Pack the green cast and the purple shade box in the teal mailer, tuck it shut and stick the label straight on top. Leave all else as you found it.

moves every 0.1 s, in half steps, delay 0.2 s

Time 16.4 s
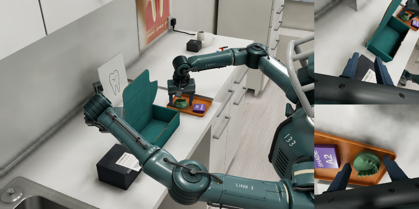C533 R521711575499598521400500495071e595657574 L461667482503573568600500496036e515651401

R499498498500500500495
hold
R500500500
R500500500500500500495
hold
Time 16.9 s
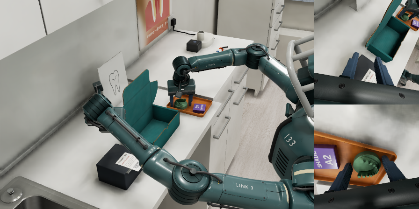C533 R521712575499598521400500495066e595657574 L461667482503573568600500496036e515651401

R500500500500500500495
hold
R500500500500500500495
hold
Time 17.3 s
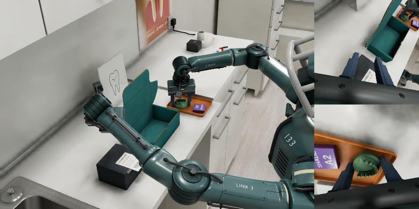C533 R521712575499598521400500495057e595657575 L461667482503573568600500496036e515651401

R500500500500500500495
R500500500500500500504
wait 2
R500484500
R499462494500498500500
R493436477501492502500
R485422456499484503500
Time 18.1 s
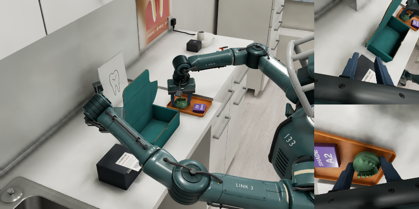C533 R521709574499598521400500495057e595656574 L461667482503573568600500496036e515651401

R472430431499472503500
R463448413499462503500
R455464402499454503500e459472467
R451478399500450500500e454480463
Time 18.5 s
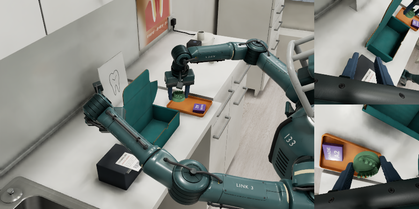C533 R516695563494598520402498479057e592651572 L461667482503573568600500496036e515651401

R449486400500448500500e448490459
R449494398500448500500e446496456
R449500400502448499500e445498449
R448504401501448497500e444500443
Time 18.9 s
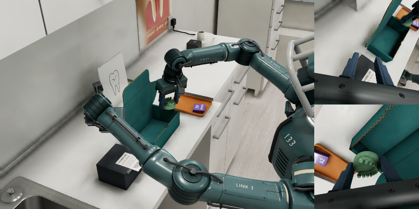C533 R506690541487598516417498444057e582647564 L461667482503573568600500496036e515651401

R450506406501452497500
R458506416502458499500
R471504438500470500500
R481502463500482500500
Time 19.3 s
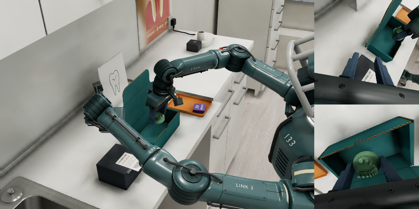C533 R495691520483598512444500417057e570647552 L461667482503573568600500496036e515651401

R492500484
R497500495
R500498500498500501500
hold
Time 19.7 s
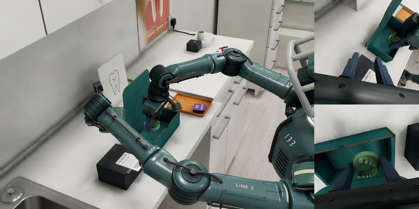C533 R491691513482598510454501411057e565647545 L461667482503573568600500496036e515651401

R499502503
R491512505
R482526509
R481554507
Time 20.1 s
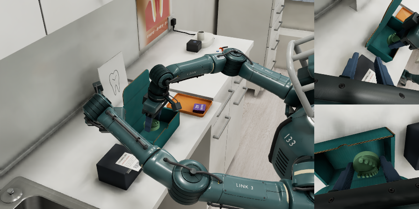C533 R491692513482598509454500411057e565648545 L461667482503573568600500496036e515651401

R486576507501502502500
R491574505
R496556502
R500538500
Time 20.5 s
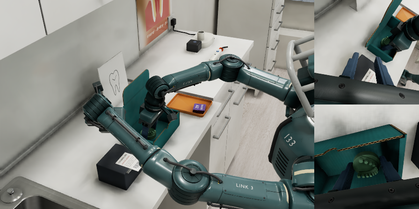C533 R487705514481598510453500412057e563653545 L461667482503573568600500496036e515651401

R499524503500500500510
R499512503500500500508
hold
hold
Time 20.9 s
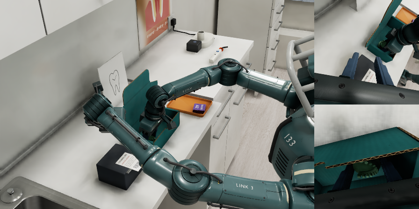C533 R487712515481598510453500412063e563658545 L461667482503573568600500496036e515651401

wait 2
R502486499
R504468498502500499495
R504440498
R510422502
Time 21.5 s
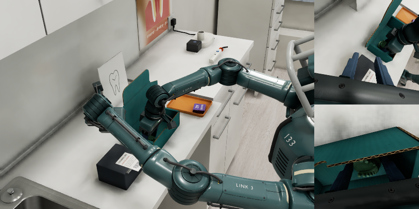C533 R487710515481598510453500412065e563657546 L461667482503573568600500496036e515651401

R529424521500496500500
R550440542499494498500
R565460557497492499500
R570480563500492500500
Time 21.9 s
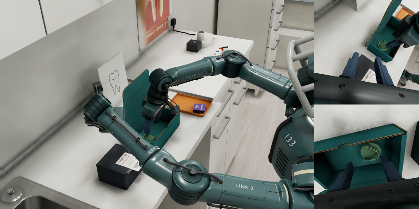C533 R492695518481598510455501411060e566650547 L461667482503573568600500496036e515651401

R573492569500492500500
R575498568499490498500
R575502568499490498500e579504559
R573504569499490498500
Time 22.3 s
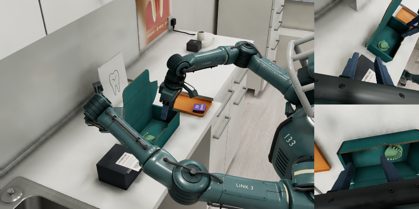C533 R507691532480598508461500408060e580649563 L461667482503573568600500496036e515651401

R573506569499490498500
R573510569502492499500
R573512569502492499500
R570514568499490498500
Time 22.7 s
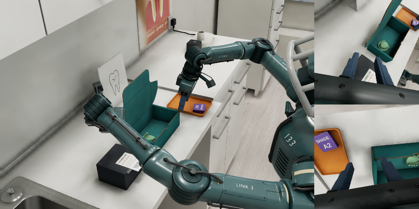C533 R523692547480598507468500405060e598651575 L461667482503573568600500496036e515651401

R566520565499490498500
R562526561499492498500
R541526542
R518522522502498499500
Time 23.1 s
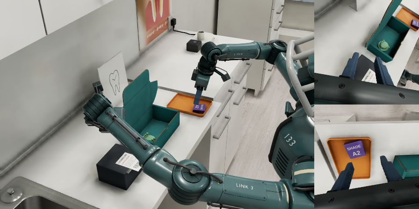C533 R538696561479598505475500403060e617657581 L461667482503573568600500496036e515651401

R505514511
hold
R500500500
hold
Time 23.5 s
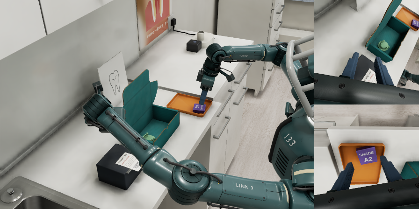C533 R543699566480598505476500403060e625660583 L461667482503573568600500496036e515651401

R499502498
R498514501
R496528502
R492542502
R492548502
R492540502
